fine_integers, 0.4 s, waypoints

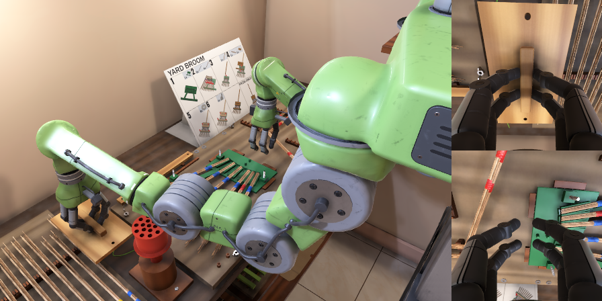R 454 -207 90, 0 1 -100, -10 99 1, 16, tips 18 -16 147, 18 16 147, -18 17 147, -18 -16 146. L 610 331 94, 0 0 -100, 0 100 0, 12, tips 18 13 146, 18 -15 146, -18 -15 146, -18 13 146. Base. Camera -34 554 748, 52 -61 -60, -77 -64 -2
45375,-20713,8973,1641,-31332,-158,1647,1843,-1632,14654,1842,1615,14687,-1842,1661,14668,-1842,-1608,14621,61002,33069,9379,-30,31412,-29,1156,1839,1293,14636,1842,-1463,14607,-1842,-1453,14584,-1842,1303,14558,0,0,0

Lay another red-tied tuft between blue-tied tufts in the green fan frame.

45006,-28602,8363,-6381,-30604,-55,1454,1843,-1532,14654,1842,1515,14687,-1842,1648,14696,-1842,-1508,14621,61048,33053,9429,149,31364,21,45,1839,-985,13447,1742,1639,12910,-1942,1473,12971,-1942,-1762,12788,-22,15,0
